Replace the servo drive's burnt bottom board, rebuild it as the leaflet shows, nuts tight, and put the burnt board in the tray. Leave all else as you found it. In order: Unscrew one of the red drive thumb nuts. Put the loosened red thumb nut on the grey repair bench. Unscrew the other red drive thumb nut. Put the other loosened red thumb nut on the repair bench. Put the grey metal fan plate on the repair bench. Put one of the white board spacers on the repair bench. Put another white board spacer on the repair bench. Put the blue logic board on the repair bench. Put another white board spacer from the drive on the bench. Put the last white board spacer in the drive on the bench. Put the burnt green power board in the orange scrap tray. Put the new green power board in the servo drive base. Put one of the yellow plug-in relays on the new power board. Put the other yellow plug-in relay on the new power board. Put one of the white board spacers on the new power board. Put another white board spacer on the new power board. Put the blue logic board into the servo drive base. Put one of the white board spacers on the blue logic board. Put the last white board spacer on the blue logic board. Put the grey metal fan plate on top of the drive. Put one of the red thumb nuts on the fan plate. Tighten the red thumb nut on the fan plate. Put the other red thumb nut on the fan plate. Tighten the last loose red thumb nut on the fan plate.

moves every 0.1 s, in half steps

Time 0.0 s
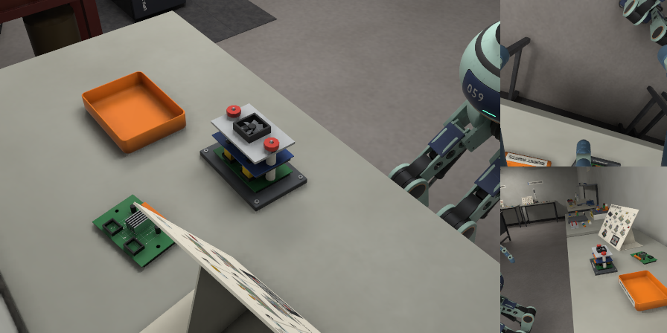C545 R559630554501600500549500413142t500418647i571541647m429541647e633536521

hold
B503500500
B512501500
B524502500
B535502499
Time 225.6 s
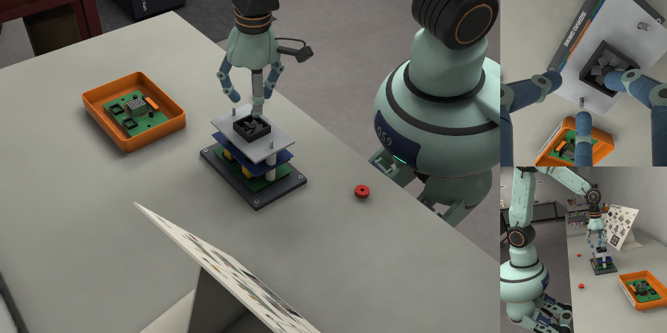C545 R502647443500600500425500434047t500468646i527515646m473516646e569536469

R508508594500476500500t500509498i490494497m510494497
R508516594500472500500t500511497i486492495m514492495
R506520593502472501500t500501500i499500500m501500500
R506526593503472499500t500504499i496498499m504498499
R507532591503472499500t500494503i509505504m492505504
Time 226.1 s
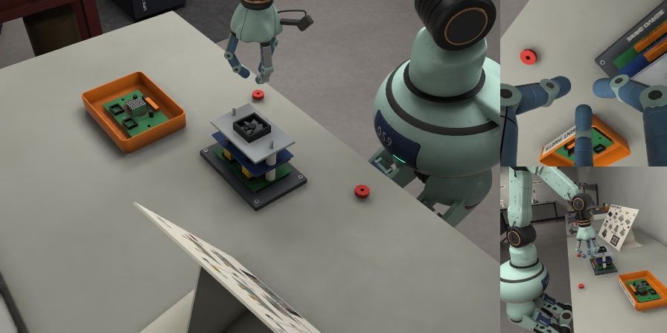C545 R504652468500600499444499417027t500477645i517510644m482510644e572535473

R506540588502472501500
R506546582502476501500
R506554569503480499500
R504560553503484499500
R500554529502490501500
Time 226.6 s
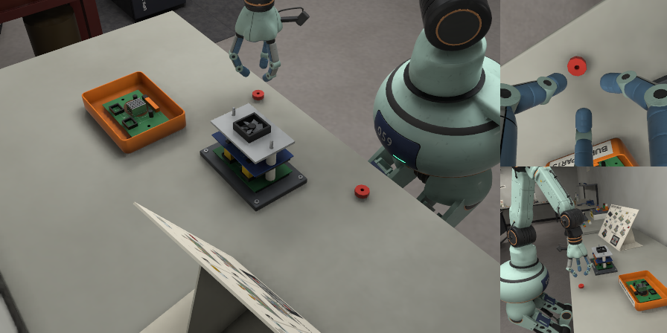C545 R505665489501600499463499407038t500473647i523513646m477513646e562538477

R500540509
R502522501
R500506500
hold
hold
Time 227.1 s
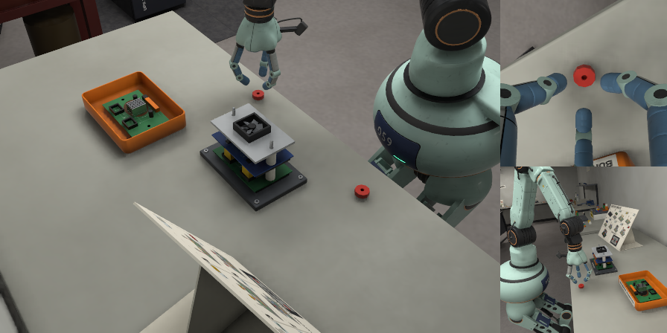C545 R505671490500600500464500407038t500473647i524513646m477514646e558540478

R500514500
R501528498
R501534498
R500536500
R500528500
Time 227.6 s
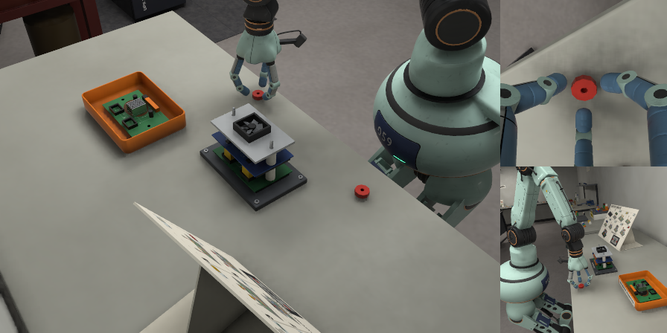C545 R505679490500600500464500407038t500473647i524513646m477514646e552543478

R500518500
R500508500
hold
hold
R500500500t500506500i496498500m504498500
hold
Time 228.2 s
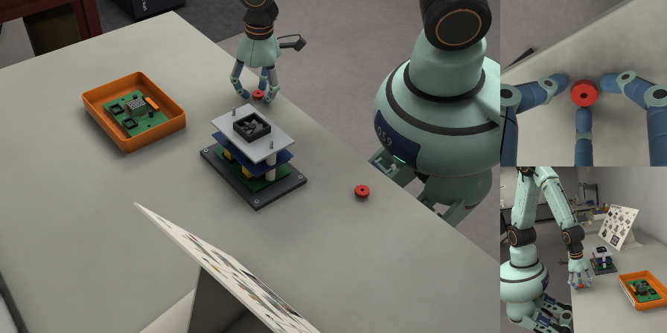C545 R505680490500600500464500407035t500476647i522513647m478513646e550544479

Rt500506500i496498500m504498500
Rt500506500i496498500m504497500
Rt500505500i496498500m504497500
Rt500506500i496498500
Rt500503499i498498499m502499499
Rt500506497i493496497m507496497
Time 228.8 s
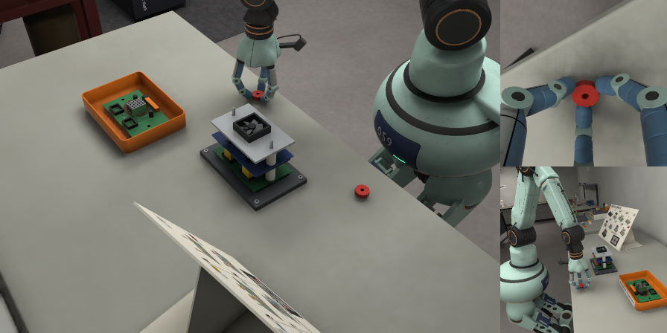C545 R505680490500600500464500407025t500482648i519511647m482511647e550544479

Rt500509495i488493494m512493494
Rt500510495i487492493m513492493
R500490500500496500500
R499470497500490500500i488493494m511493494
R497448483500472500500
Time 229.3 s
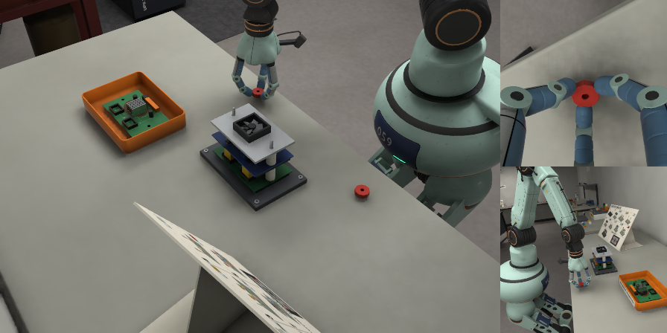C545 R505677490500600500467500405023t500483647i518510646m483510646e553543478

R491432463502446501500
R485430447502424501500
R481436436500410500500
R481444432501402498500
R481452430501402498500
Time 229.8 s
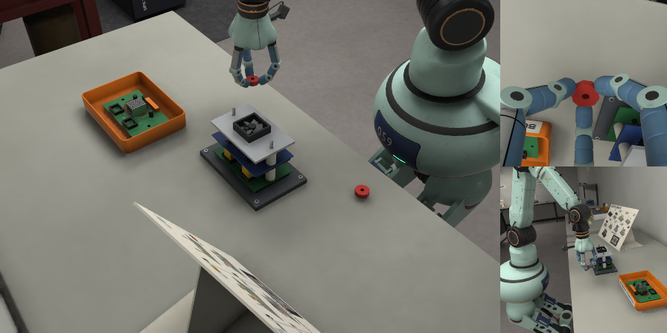C545 R501660475500600501538501408023t500483647i518510646m483510646e565537474

R481456427498400499500
R479460426498400499500
R478462424500404500500
R478466418500408500500
R480474423498426499500
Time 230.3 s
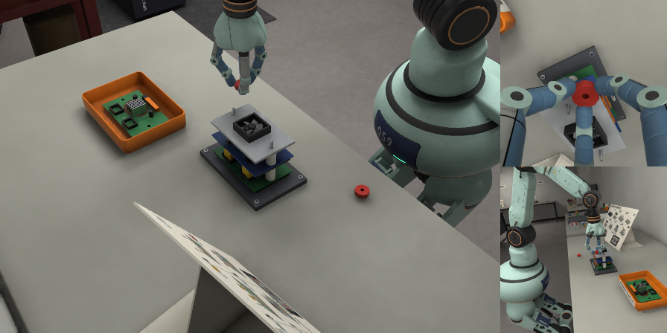C545 R495649454500600501597500475023t500483647i518510646m483510646e566537470

R484488440498450499500
R489504462498472499500
R494518484498488499500
R497518497499496502500
R500510500
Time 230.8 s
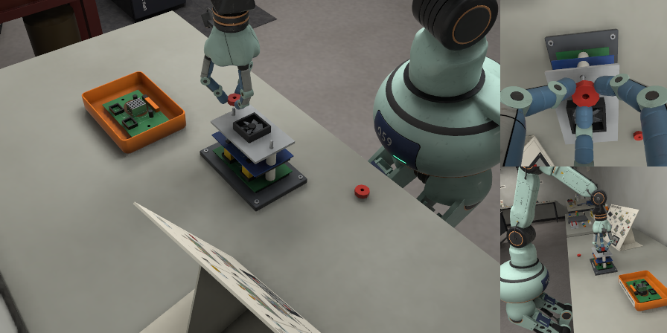C545 R493650445500600500600500502023t500483647i518510646m483510646e562539467

hold
hold
hold
R500502500i487494494m510492495
R498506499
R496510498
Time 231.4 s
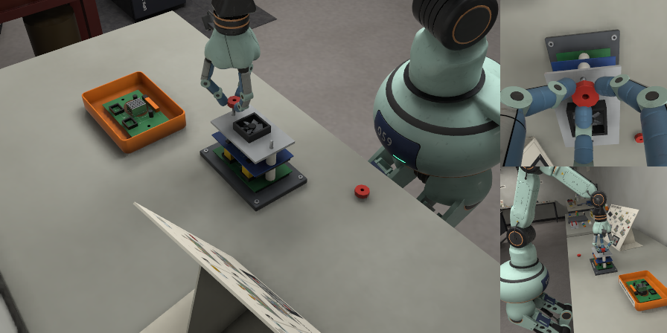C545 R493651445500600500600500501023t500483647i517511646m483510646e562539467

R496510498
R498510499m512493494
R500510500
R500510500
R500510500
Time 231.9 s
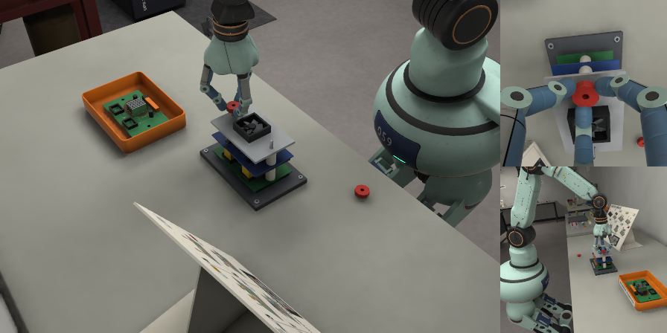C545 R492654444500600500600500501023t500483647i517511646m483510646e560540467

R502510501
R502510501
R500508500
hold
R500504500
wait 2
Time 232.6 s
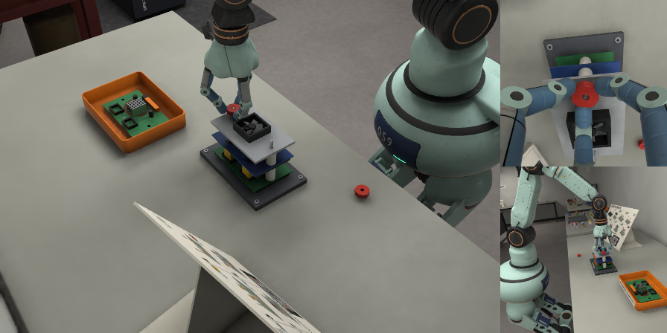C545 R492655444499600500600501501022t500483646i517511646m483510646e559541466

R500504500500544500500
R500504500498590499500
R500504500498608499500
R500504500500608500500
R500504500500608500500
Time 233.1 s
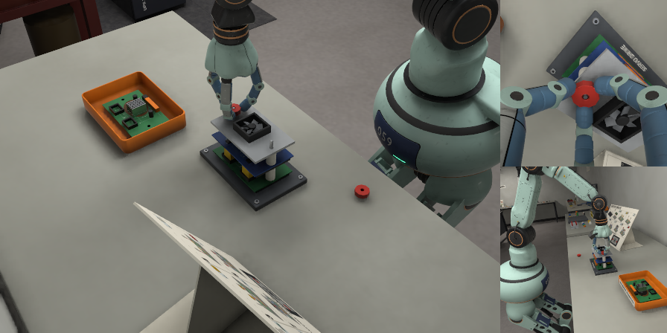C545 R492655445499600500568501427022t500483646i518510646m484510646e559541466

R500504500498608499500
R501504498498608499500
R499504497500608500500
R499504497500608500500
R499504497498608499500i487495494m509493495
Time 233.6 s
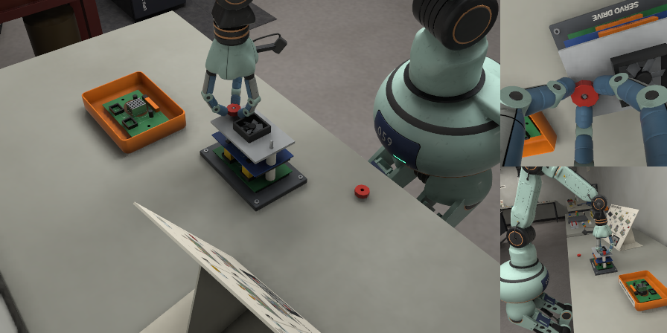C545 R493655445500600500474500403022t500482647i518509646m484510646e559541466

R498504499498608499500
R498504499500608500500
R496504498500608500500
R496504498497608501500
R496504498499608502500
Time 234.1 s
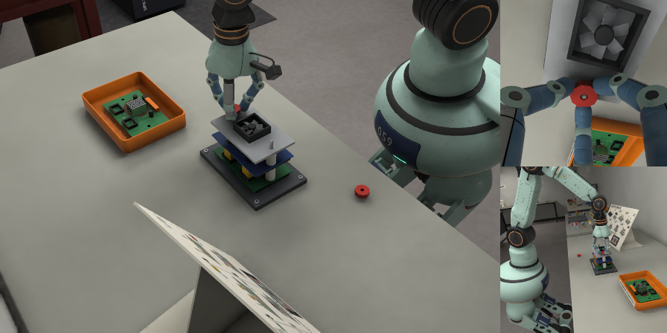C545 R493655445500600500404500471022t500482647i518509646m484509645e559541466

R496504498500608500500
R496504498500608500500
R496504500499608502500i488497495
R496504500499610502500
R497502501499608502500
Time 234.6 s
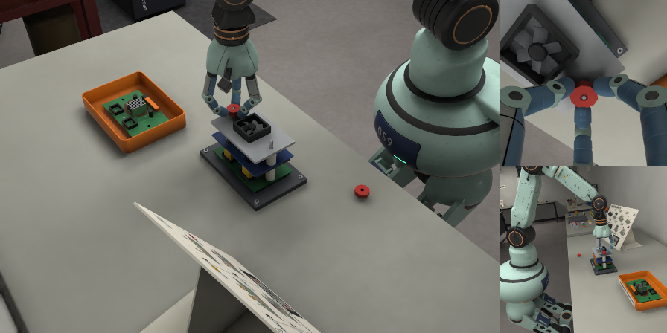C545 R493655444500600500425500566022t500482647i517510645m483509646e559541466

R497504501499608502500
R497504501499610502500
R497504501498608499500
R497504501498608499500i490495495
R497502503500608500500
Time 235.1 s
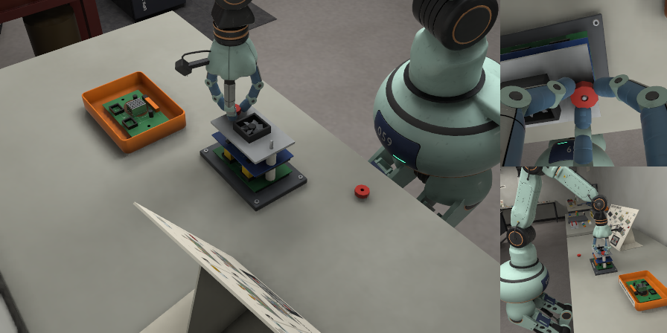C545 R493655444500600499518500598022t500482646i517510645m482509646e559541466

R499502502500606500500
R499504502500608500500
R499504502500600500500
R499502502500564500500
hold
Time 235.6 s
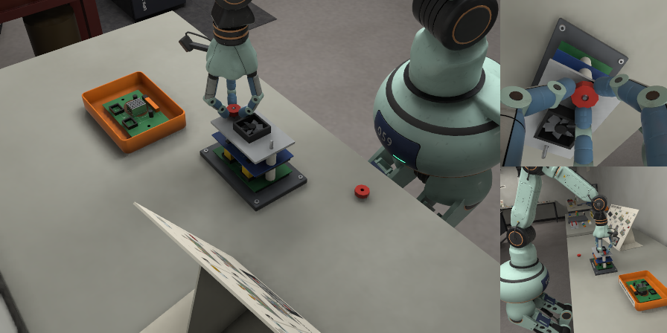C545 R493655444500600499582500557023t500482646i517510645m483510646e559541466

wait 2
Rt500505498i494497498m506497498
R499500502502498501500t500501500i499500500m501500500
R501494503502486501500t500498500i502501500m498501500
R503490503500466500500t500496500i503502500m497501500
R503490503500434500500
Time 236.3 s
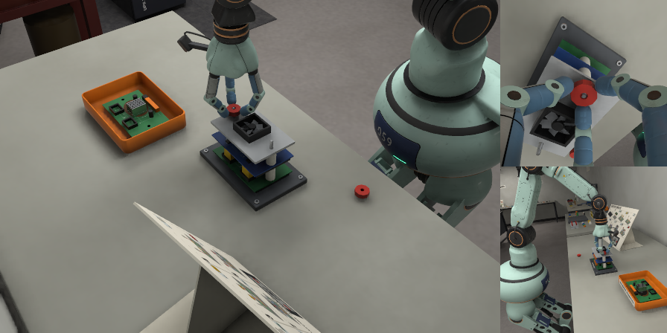C545 R493654445500600500574500567028t500479647i519511646m480511646e560540467

R502492501500404500500i501500500m499501500
R500496500503394499500i499499500m501500500
R498498499502390501500t500498500i499500500m501500500
R500500500500392500500i500500501m500501500
R500500500500390500500i501501501
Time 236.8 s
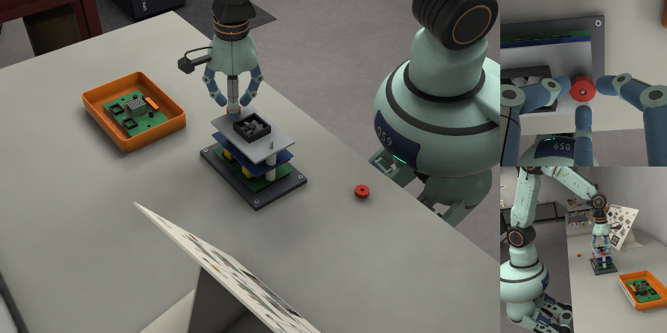C545 R493653445500600500486500599030t500477647i519511646m480511646e560540467

R500500500500390500500
R500500500500390500500i501500500m499500500
R500500500502392501500i501500500
R500500500502392501500
R500500500501392498500
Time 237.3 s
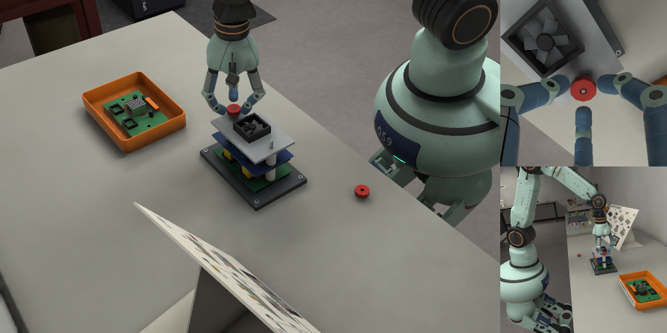C545 R493653445499600500408499538032t500476647i521512647m479512646e561540467

R500500500501390498500
R500500500500390500500
R500500500500390500500
R500500500502392501500
R500500500502390501500
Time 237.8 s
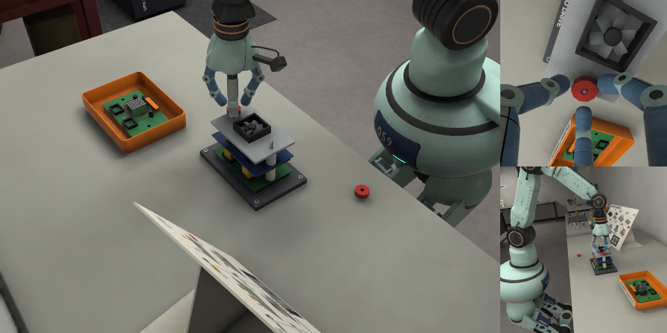C545 R493653445500600500420500440032t500476647i521512647m479512646e560540467

R500500500500390500500
R500500500500390500500
R500500500502392501500
R500500500502390501500
R500500500500392500500
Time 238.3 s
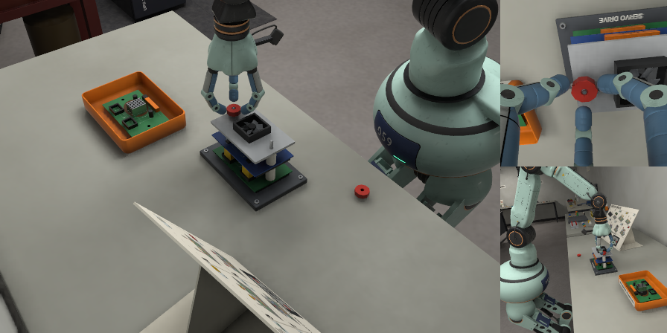C545 R493653445500600500512500401032t500476647i521512647m479512646e561540467

R500500500500392500500
R500500500502392501500
R500500500502390501500
R500500500502390501500
R500502500500396500500
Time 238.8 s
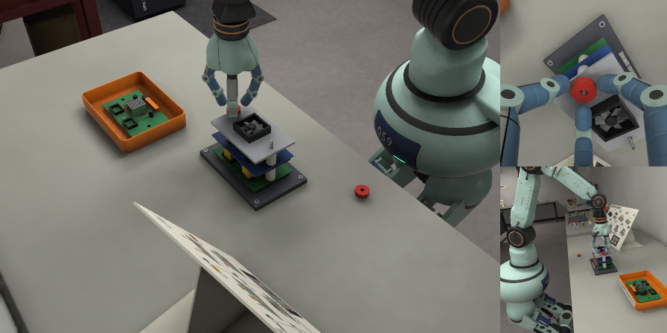C545 R493653445500600500592500461032t500476647i521512647m479512646e560540467

R500506500500422500500
R500510500500452500500
R500508500500476500500
hold
hold
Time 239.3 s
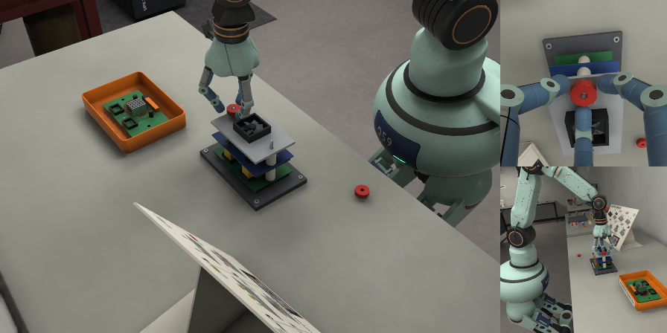C545 R493655445500600500600500502032t500476647i521512647m479512646e560541467

Rt500505500i495498500m503499501
hold
Rt500505500i495497500m504498501
Rt500503500i495497500m505497500
Rt500503499i497498499m503498499
Rt500506497i493496496m507496496
Rt500510495i489493493m512493493
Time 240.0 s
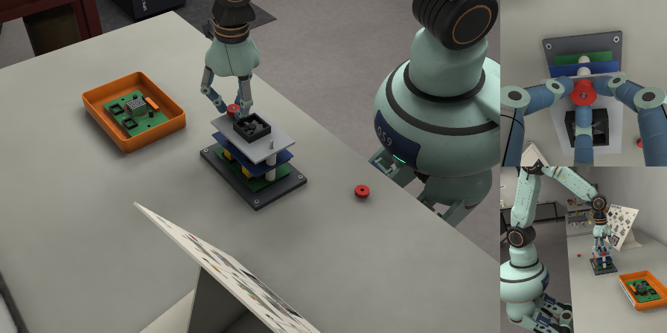C545 R493655445500600500600500501024t500481647i517510647m482510647e560540467

Rt500511495i487493493m513492493
R500500500500508500500i488493494
R500498500500544500500m512493494
R500498500500584500500
R500500500500604500500
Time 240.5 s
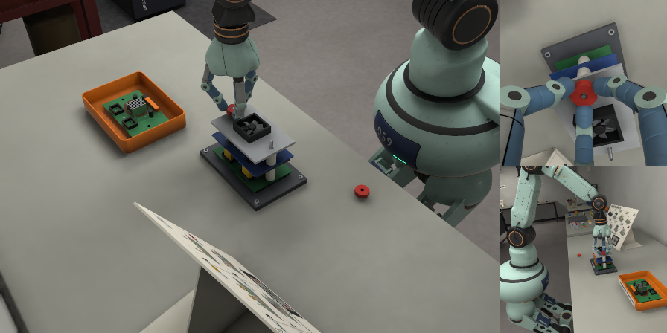C545 R493655445500600500595500469022t500481646i516509646m483511647e560541466

R500500500500606500500
R500498500500606500500
R500498500498608499500
R500500500498606499500
R500500500500606500500
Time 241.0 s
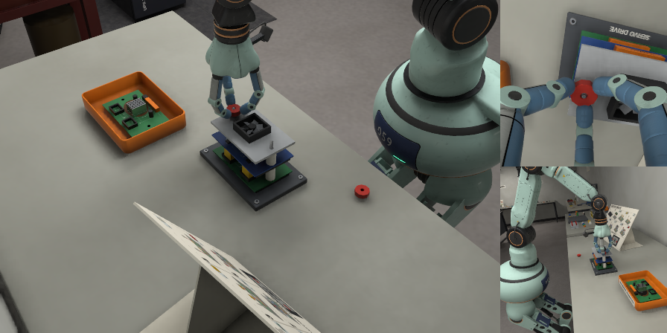C545 R493655445500600500523500403022t500482646i516509646m483511647e560541466

R500498500500606500500
R499498502500606500500t500509496m511491494
R499500502498606499500
R500500500498608499500
R499498502500606500500i486494493
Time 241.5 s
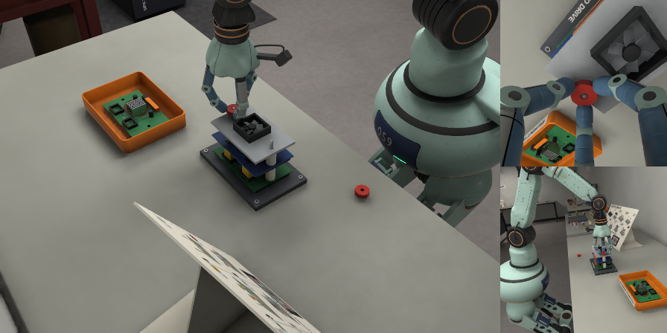C545 R493655445500600500430500429022t500482646i517509647m484511646e559541466

R499498502500606500500
R499498502500608500500
R499498502500606500500
R499500502499606502500
R499498502499606502500
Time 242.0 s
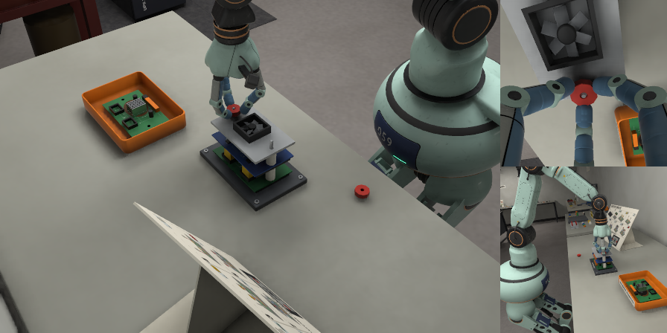C545 R493655444500600500402500522022t500481646i517509647m484510646e560541466

R499498502500608500500
R499500502498608499500
R501498503498606499500
R501498503500606500500
R501498503500606500500
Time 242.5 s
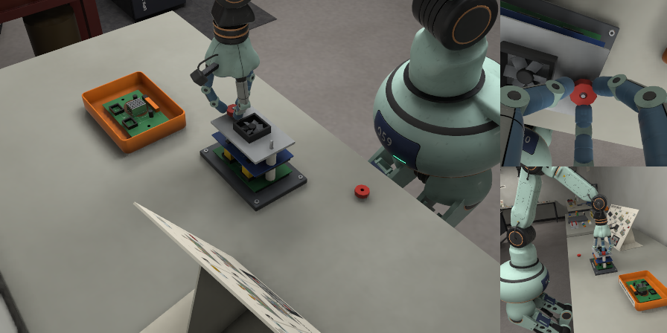C545 R493655445500600500468500595022t500481647i516509646m483510646e559541466

R501498503500606500500
R501498503500606500500
R502498501500606500500
R500498500500608500500
R500498500500598500500
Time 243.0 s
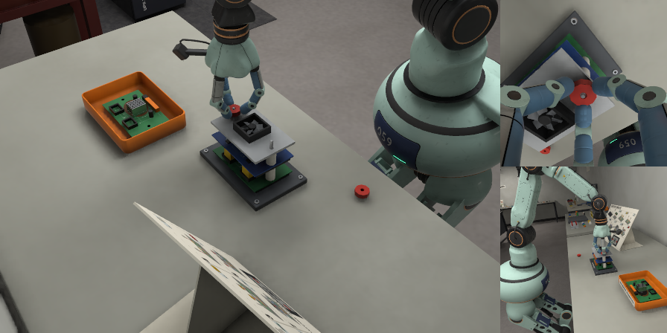C545 R493655445500600500564500577022t500481647i516509646m483509646e559541466

R500498500500560500500
R500498500500522500500
hold
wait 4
R500496500
hold
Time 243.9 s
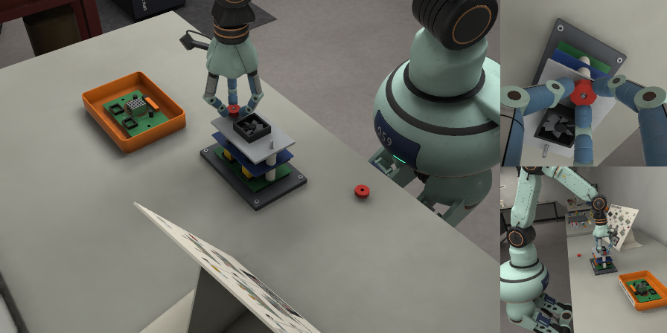C545 R493655445500600500582500557022t500481647i516509646m483510647e559541466

hold
Rt500508497i491496496m508494496
R500494500500498500500t500503499i497499499m503498499
R500492500500484500500t500499500i501501500m499501500
R502492501500466500500t500497500i503501500m497501500
R502492501500434500500t500495500i504501500m497502500
R500496500502406501500t500496500i504502500m497502500
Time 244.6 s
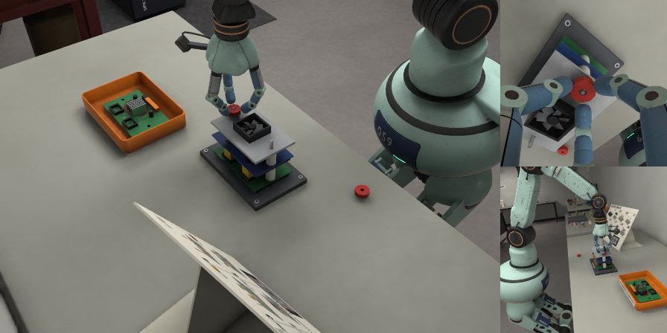C545 R493653445500600500562500578028t500478647i518510647m480511647e560540467

R500498500502394501500
R500500500500392500500
R500500500500392500500
R500500500500392500500
R500500500501392498500
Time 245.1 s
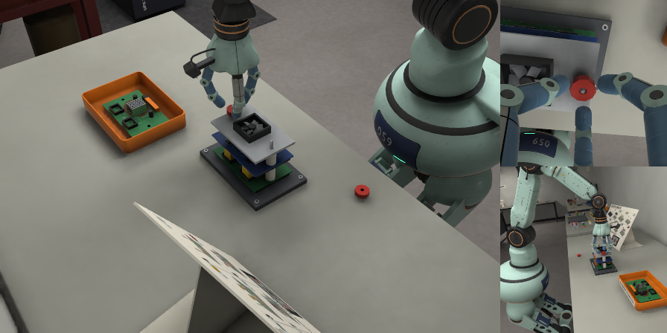C545 R493653445500600500466500594033t500476647i521512647m479512647e561540467

R500500500503390499500
R500500500502390501500
R500500500500390500500
R500500500500390500500
R500500500500392500500
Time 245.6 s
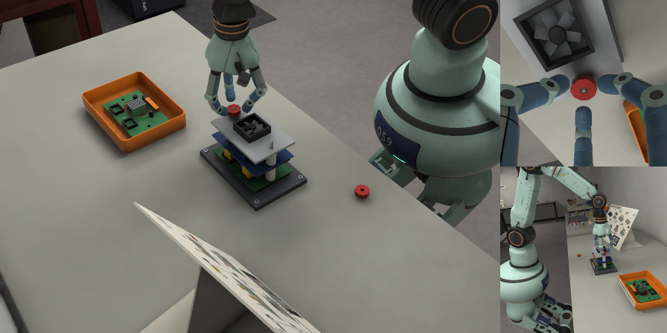C545 R493653445500600500402500517033t500476647i521512647m479512647e561540467

R500500500500392500500
R500500500500390500500
R500500500502392501500
R500500500502392501500
R500500500503390499500
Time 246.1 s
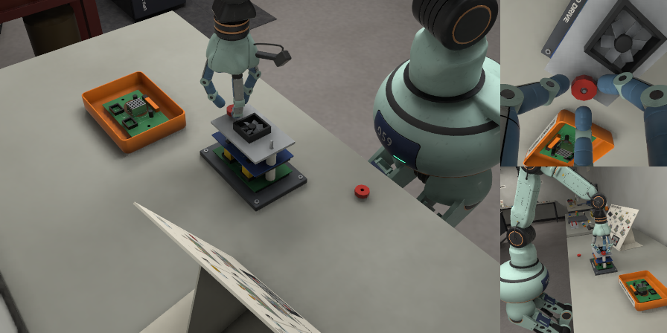C545 R493653445499600500435499424033t500476647i521512647m479512647e561540467

R499500502501392498500
R500500500500392500500
R500500500500390500500
R500500500502390501500
R500500500502392501500
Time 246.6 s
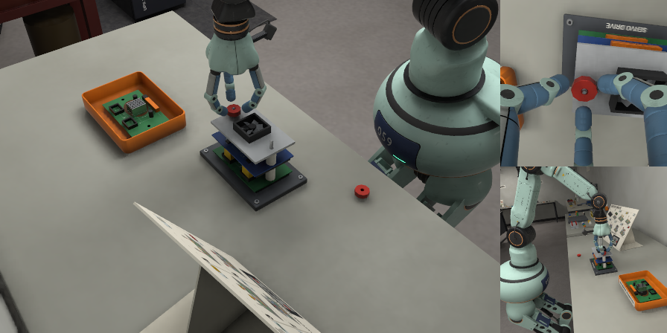C545 R493653445500600500533500406033t500476647i521512647m479512647e560540467

R500500500500392500500
R500500500500390500500
R500500500502392501500
R500500500502398501500
R500506500500422500500
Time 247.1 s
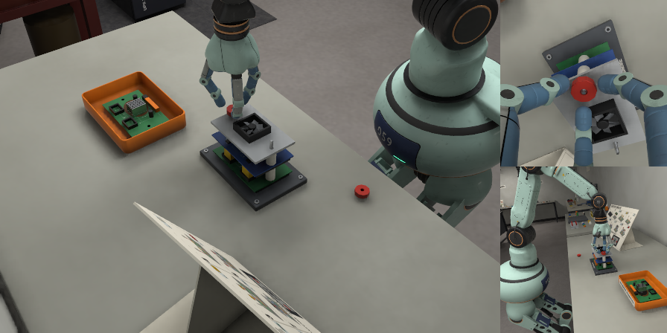C545 R493653445500600500598500479033t500476647i521512647m479512647e560540467

R500510500500450500500
R500508500500476500500
hold
R500502500500500500500
hold
R500500500
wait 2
R500502500
hold
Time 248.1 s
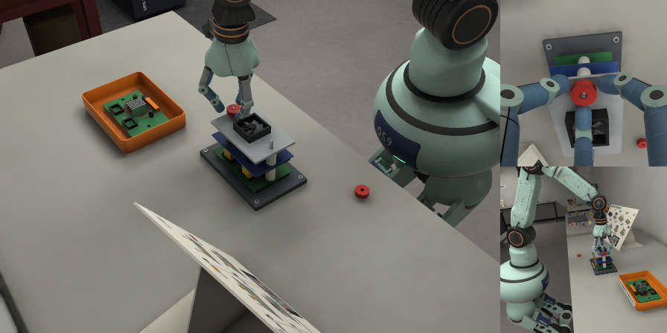C545 R493655445500600500600500501032t500476647i521512647m479512647e560541466

hold
Rt500505500i496497500m504498500
hold
Rt500505500i496497500m504498500
Rt500505500i495498500m501500500
Rt500501500i499500500m501499500
Rt500504498i495497497m506496497
Rt500507496i491495495m511494495
hold
